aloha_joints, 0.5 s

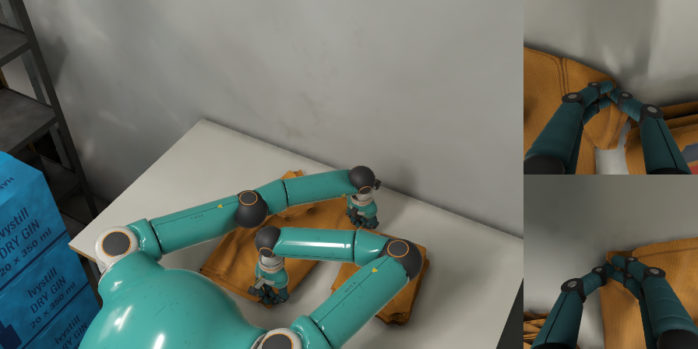R joints 123 47 -84 132 94 -79 21, 323 -30 18, 0 0 -100, -1 100 0, 0, tips 0 -3 145, 12 9 147, -12 7 147. L joints 125 2 -79 16 -97 80 -54, 677 -90 20, 24 4 -97, -9 -99 -6, 0, tips 0 7 146, 12 -5 148, -12 -5 146. Torso joints 350. Camera -362 -589 1327, 55 46 -70, 60 -80 -5
[2.177, 0.031, -1.376, 0.278, -1.686, 1.390, -0.938, 0.00, 0.000, 0.007, 0.146, 0.012, -0.005, 0.148, -0.012, -0.005, 0.146, 2.152, 0.821, -1.458, 2.309, 1.634, -1.386, 0.370, 0.00, 0.000, -0.003, 0.145, 0.012, 0.009, 0.147, -0.012, 0.007, 0.147, 0.350]

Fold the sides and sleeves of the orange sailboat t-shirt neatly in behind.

[2.159, 0.138, -1.315, 0.489, -1.752, 1.396, -0.812, 0.00, 0.000, -0.025, 0.125, 0.012, 0.024, 0.132, -0.012, 0.017, 0.133, 2.162, 0.845, -1.444, 2.317, 1.665, -1.399, 0.337, 0.00, 0.000, 0.027, 0.125, 0.012, -0.017, 0.134, -0.012, -0.016, 0.134, 0.352]
